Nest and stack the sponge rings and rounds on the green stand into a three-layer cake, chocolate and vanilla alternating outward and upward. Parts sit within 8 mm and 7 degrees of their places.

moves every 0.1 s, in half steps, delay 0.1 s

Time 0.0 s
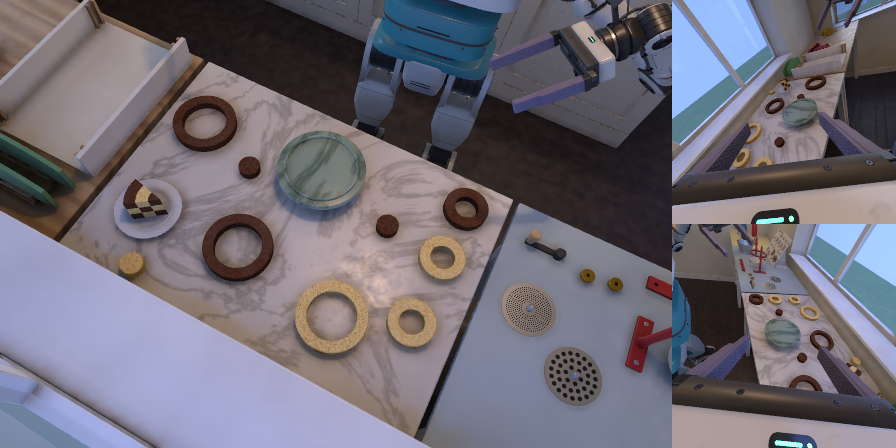C565 R466684468545555430422487439128e472659580 L586688411409538482493528596128e694716447

hold
B505500499
B518500496
B533500493
B545500491
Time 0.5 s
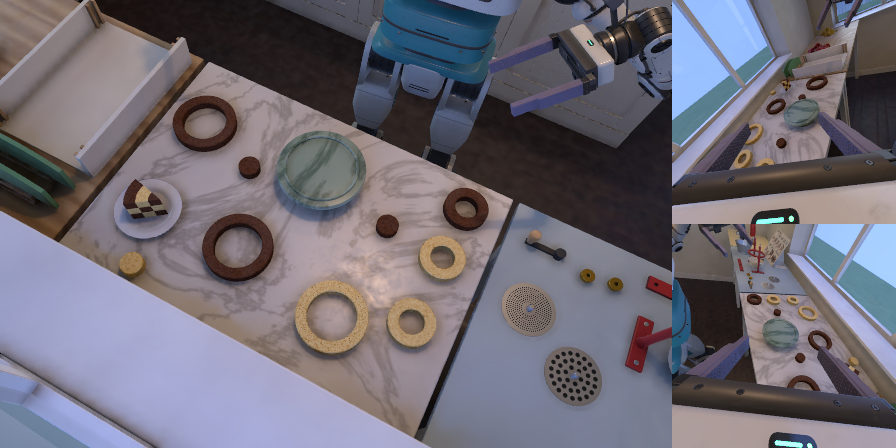C565 R464683465545555429421486440128e471659578 L584687407409538483494529596128e692716444

B550499490
B547499490
B537500492
B522500495
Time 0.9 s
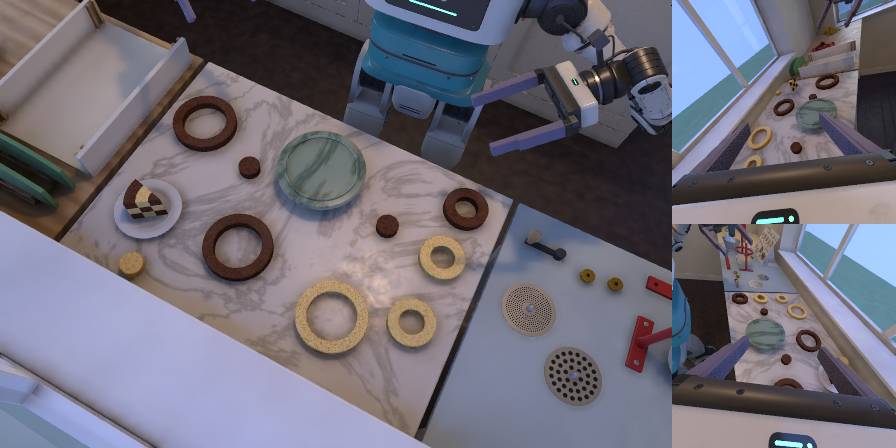C565 R454684448543555428420487442128e465659562 L572688386409538486497528596128e682716421

hold
hold
hold
hold
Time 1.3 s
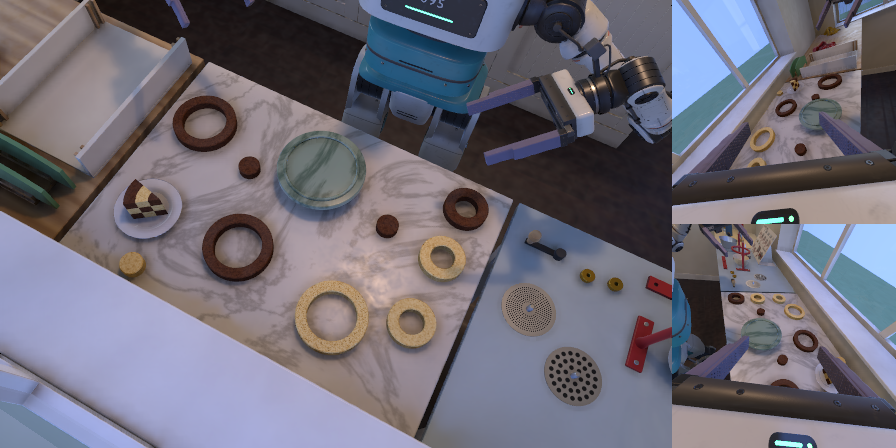C565 R453683446542555428419487442128e463659557 L571688384409538486497529596128e679716415

hold
hold
hold
Le495508497
Le477524489
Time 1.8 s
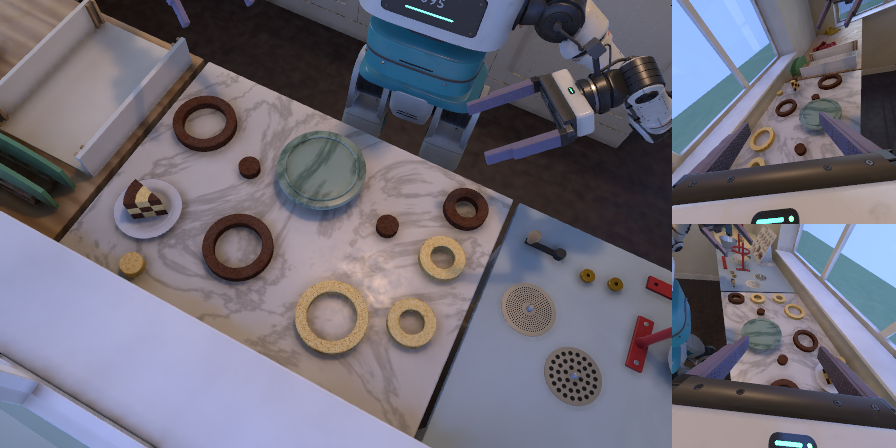C565 R453684446542555428419487442128e464659558 L571688384409538486497529596128e680716415

Le461536479
Le452540476
Le450538477
hold
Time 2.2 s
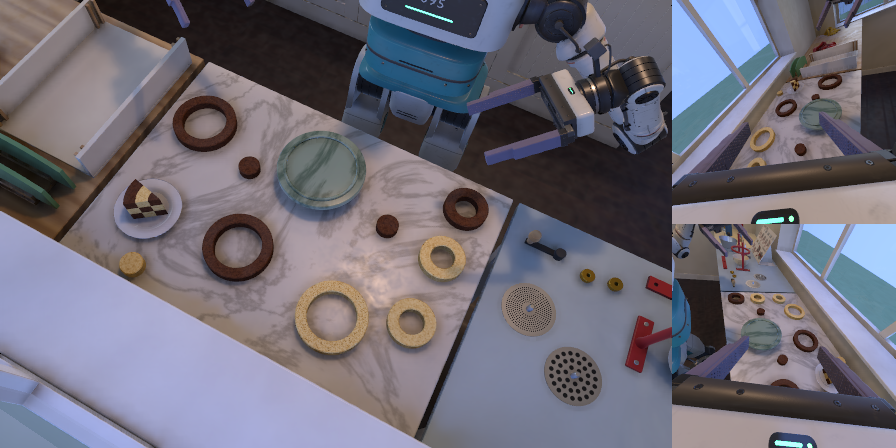C565 R453684446542555428419487442128e464659558 L571688383409538486497529596128e672723411

Le490506495
hold
hold
hold
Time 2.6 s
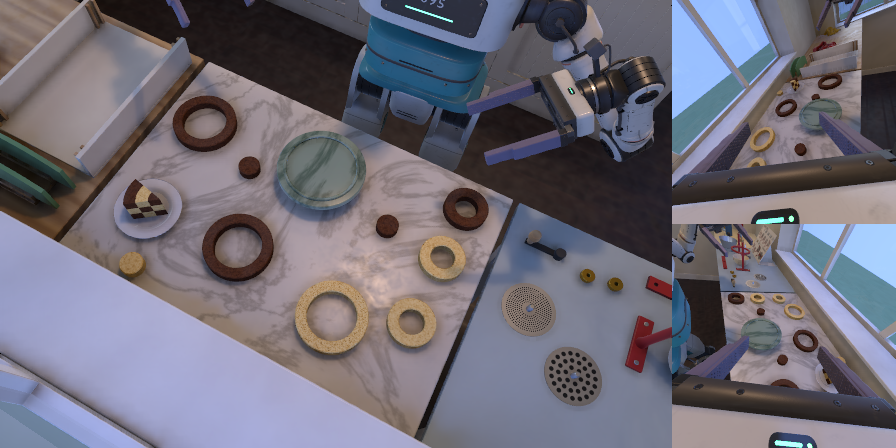C565 R453684446542555428419487442128e464659558 L571688383409538486497528596128e668726409

R500502500502500499500
R504510501506500498500
R508524499511500496500e489504493
R513536500520500496500e481508487
R515550501528500495500e475510483
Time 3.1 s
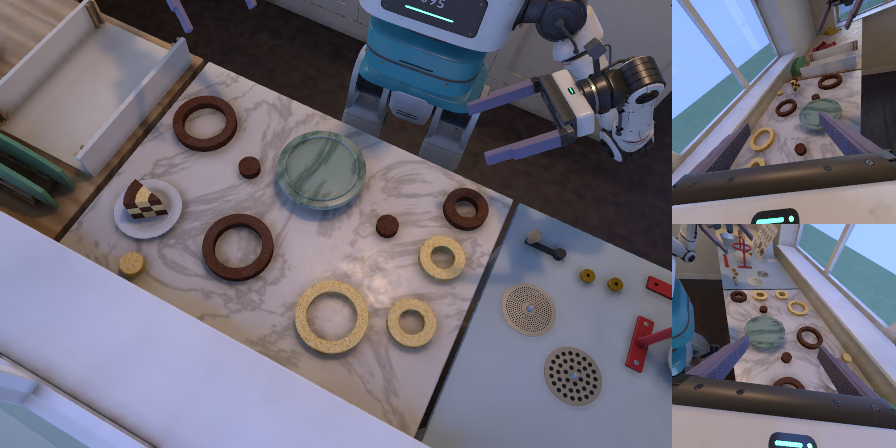C565 R454687446543559432419492442128e463659557 L571688383409538486497528596128e668726409

R518560503534502495500e469510477
R516568505539504496500e466512473
R511574509542508499500e465514470
R508578512545512502500e461522465
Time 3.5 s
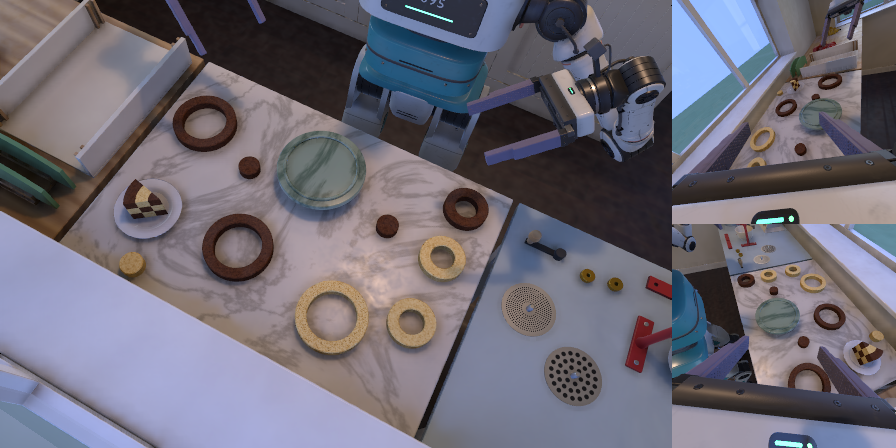C565 R458701447544574449418511444128e456661552 L571688383409538486497529596128e668726409

R501578510546518506500e460524463
R494576508544522511500e460526456
R489570504541526516500e460532454
R483564499536532520500e461538452
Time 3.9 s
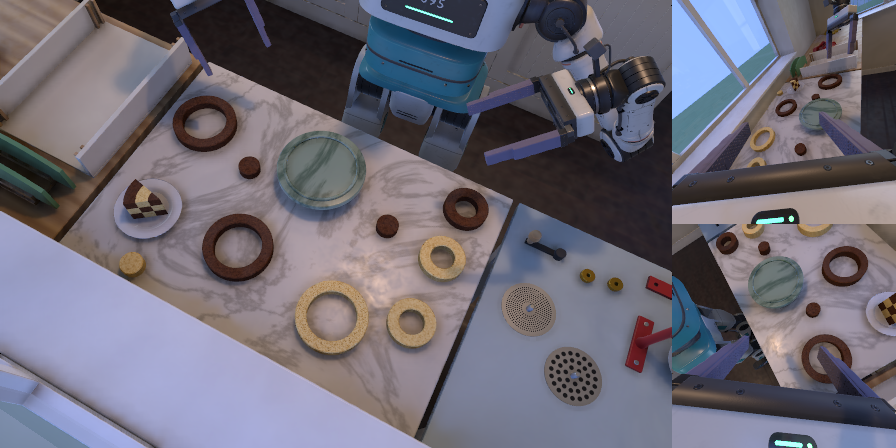C565 R458718449533590472410522462128e447666543 L571688383409538486497529596128e668726409

R477556493528536522500
R472548486521538525500
R470538480515538525500
R473530475506540523500
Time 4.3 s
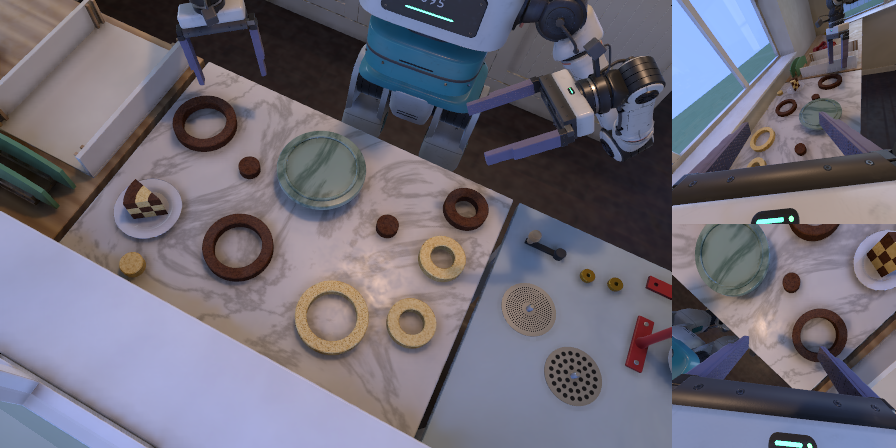C565 R453730447511598485401510492128e440674532 L571688383409538486497529596128e668726410

R474522473499540523500
R478514471496538520500
R480508471493536517500e491536465
R483504474490532514500e495532472
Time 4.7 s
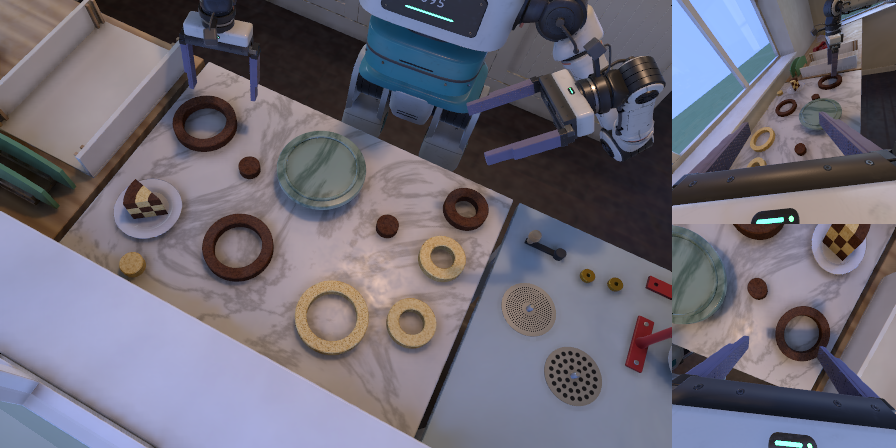C565 R447735441490598484403494522128e436683524 L571688383409538486497529596128e668726410

R489502478491526511500
R492500482492520509500
R494500487493512504500
R496500495496506501500
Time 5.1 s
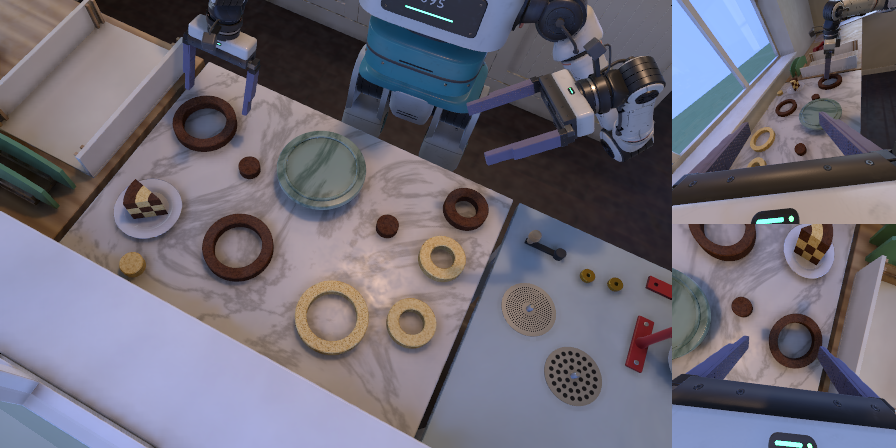C565 R445735436480596481409489540128e435689518 L571688383409538486497528596128e668726409

R499500498
hold
hold
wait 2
R498512494494506502460 L499512492502494499483
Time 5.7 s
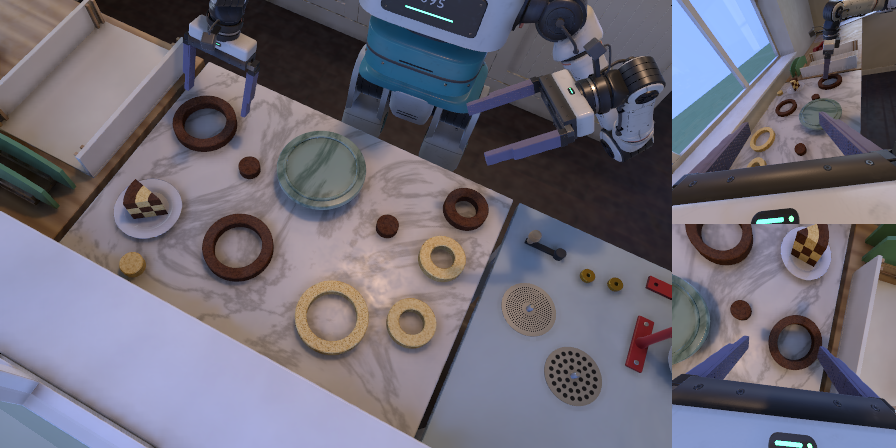C565 R444735436479596480410489542128e435689518 L571688383409538486497528596128e668726409

R496526487491514503460 L496526482505488496500
R494534483487520504460 L494542470511482494500
R493536479483526506500 L494554462513474494500
R493536479481528506460 L494554462515470493500
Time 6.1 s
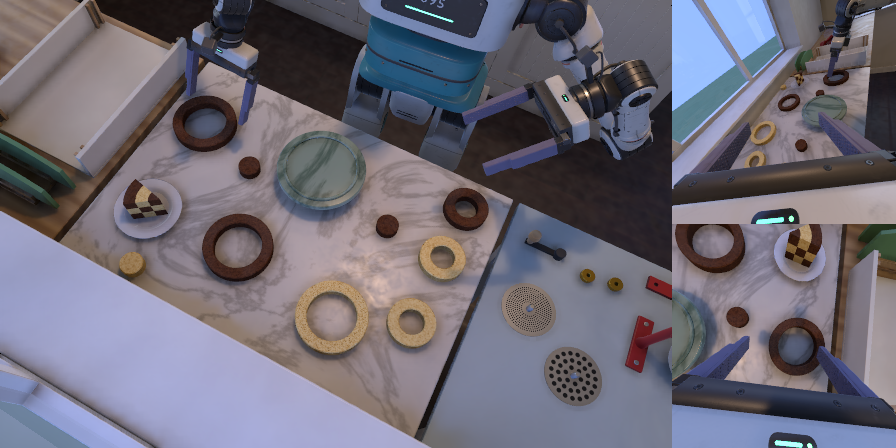C565 R444740433475594476415490551116e435690518 L570693380411541480490524596116e669727412

R493534479481528506460 L496552463514470491500
R493536479481528506460 L496552463514470491500
R493538479483528506460 L497550465516470491500
R494534483486522503472 L498546467516468491500e492494482
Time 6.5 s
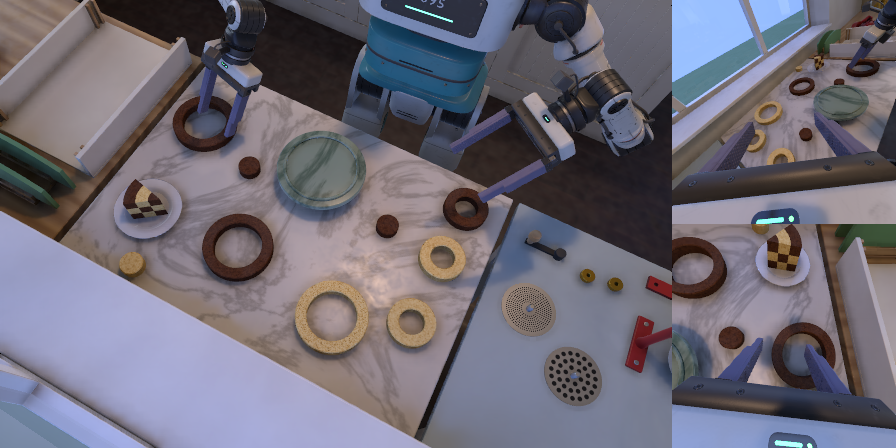C565 R442747429466589470427494568078e435695517 L569704372419548467472516595111e670727414

R496526487489516504500 L498546469514468491500
R497514492 L499546471514470491500
L499546471514470491500
R500502500500500500500 L499546471515470493500
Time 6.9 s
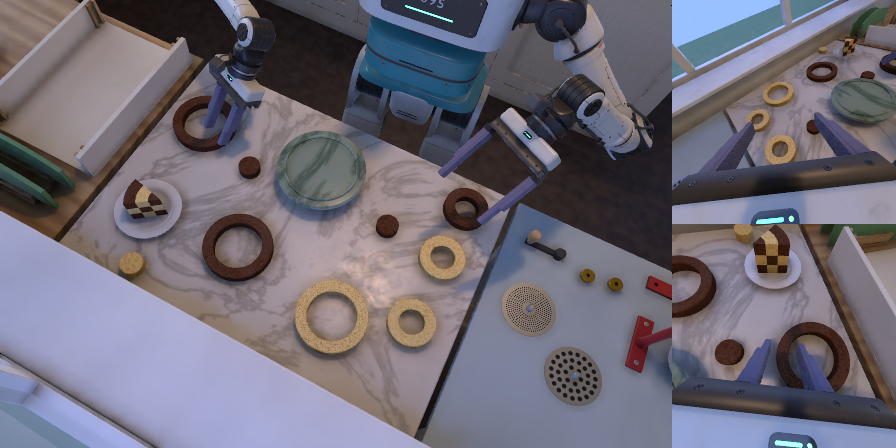C565 R441754425458585468438500578048e436700514 L568716364433559454448507585111e668726409

L499546473515470493500
L502548474516470491500
L500548475516470491500
L500550475514470491500
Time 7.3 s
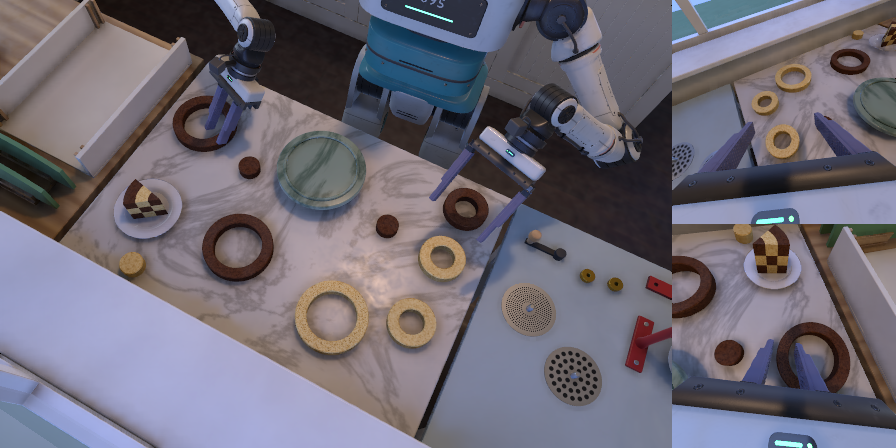C565 R441754425458585468438500579039e436700514 L568726358449568448430502571111e660728404

L501552477514470491500
L499556479516470491500e468500479
L500558481515470493500e482484477
L503562484515470493500e489482478
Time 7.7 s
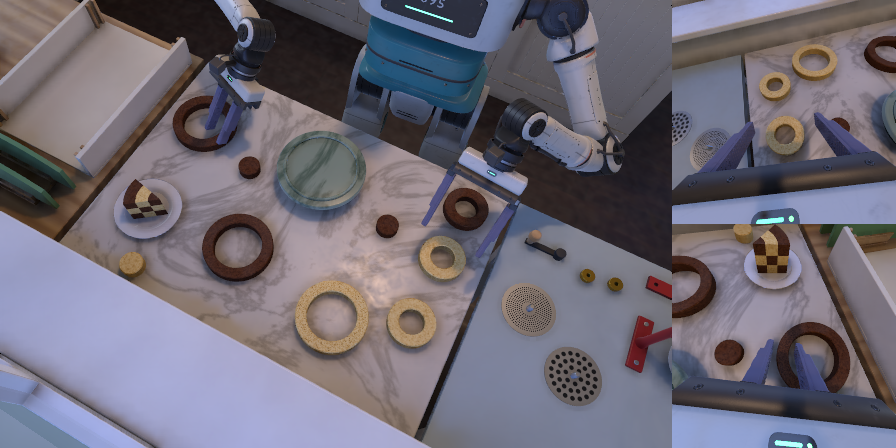C565 R441754425458585468438500578039e436700514 L568738352466577446415500553111e651730399

L504564488513474494500e492482482
L502550493509482495500e497484486
L501534497505490496500e505484490
L500518500e507490496
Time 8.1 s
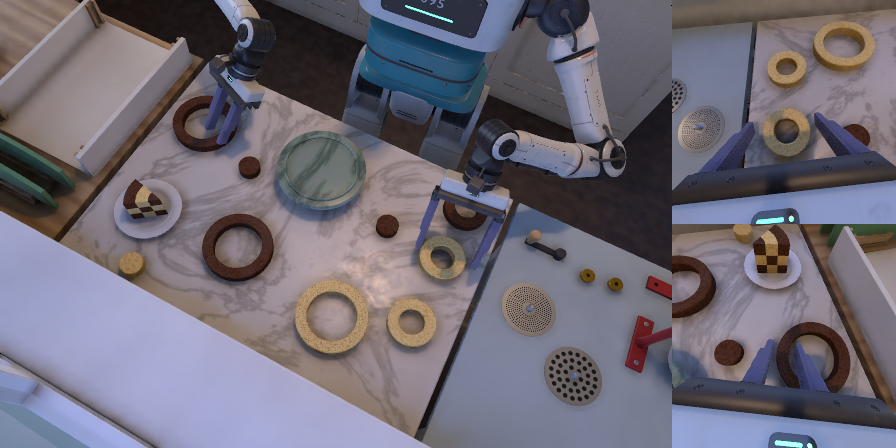C565 R441754425458585468438500578039e436700514 L569751350481584449406500535111e650726395

L500508500
hold
hold
hold
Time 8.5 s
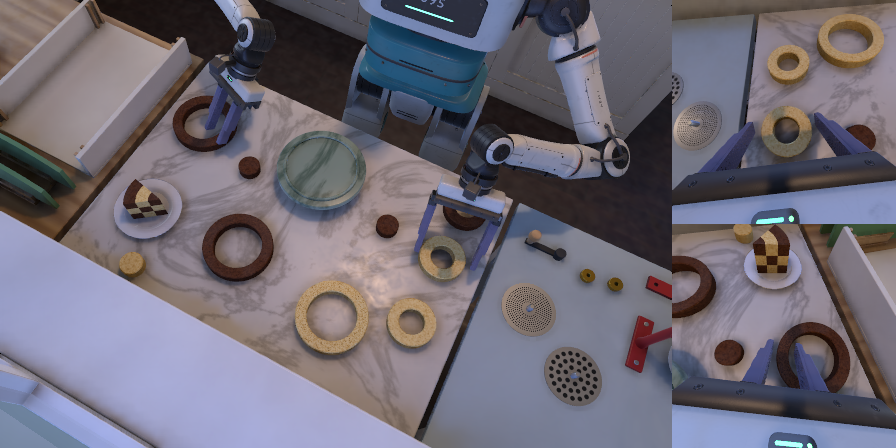C565 R441754425458585468438500578039e436700514 L569754349482584449406500534111e650725395

R499508503500500500494
R499516504
R501524502
R500528500
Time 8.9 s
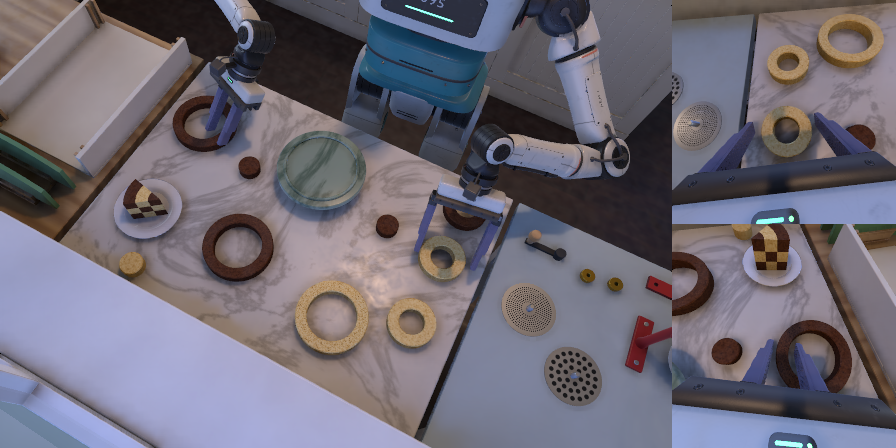C565 R441757426458585468438500578039e436700515 L569754349482584449406500534111e650725395

R500524500
R500518500
R500510500
R500504500500500500491
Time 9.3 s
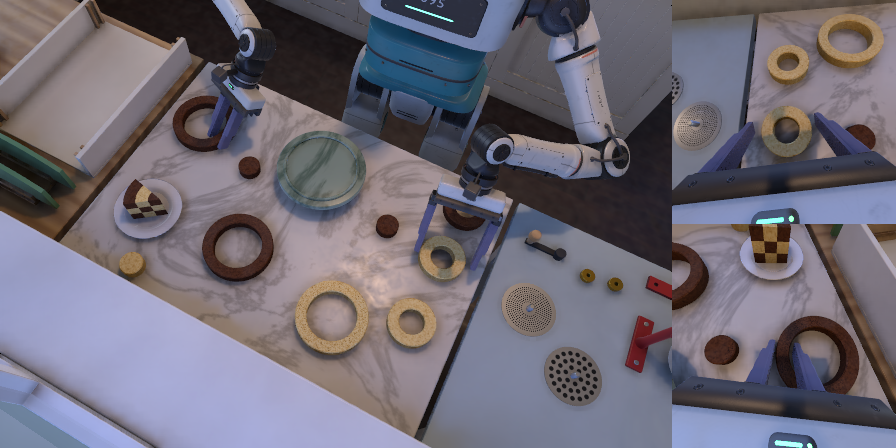C565 R441761426458585468438499578033e436702515 L569754349482584449406500534111e650725395

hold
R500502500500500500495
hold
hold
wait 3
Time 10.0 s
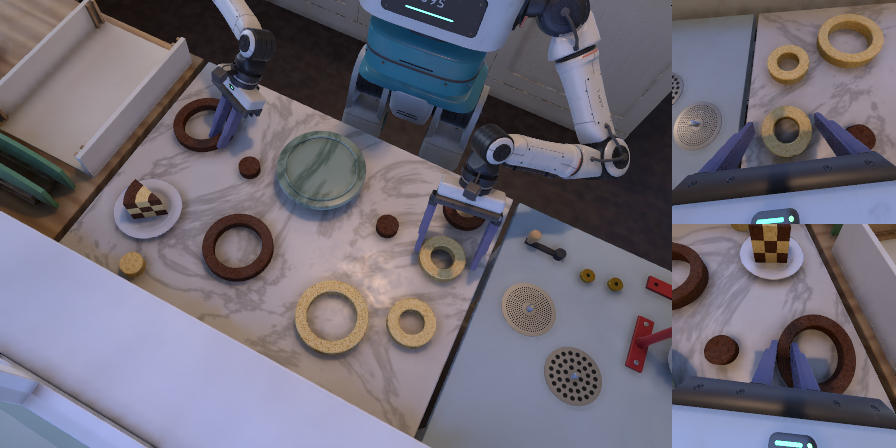C565 R441762426458585467438500579023e436702515 L569754350482584449406500534111e650725395

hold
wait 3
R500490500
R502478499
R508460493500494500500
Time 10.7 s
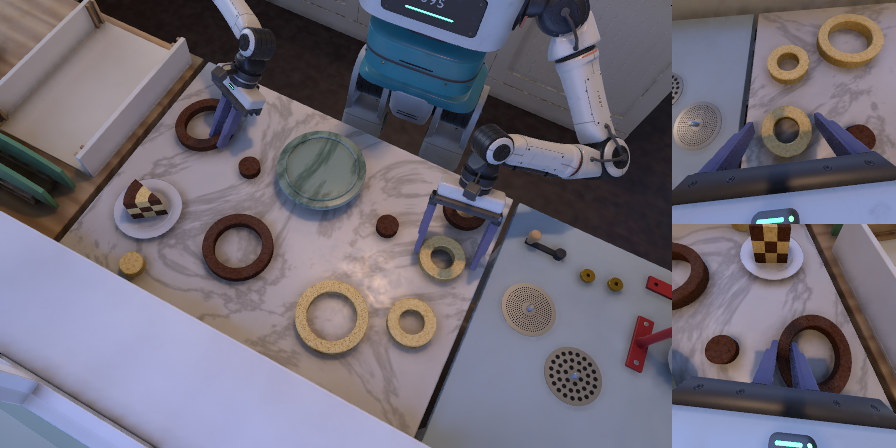C565 R441760426459585467438500578022e436702515 L569754349482584449406500534111e650725395

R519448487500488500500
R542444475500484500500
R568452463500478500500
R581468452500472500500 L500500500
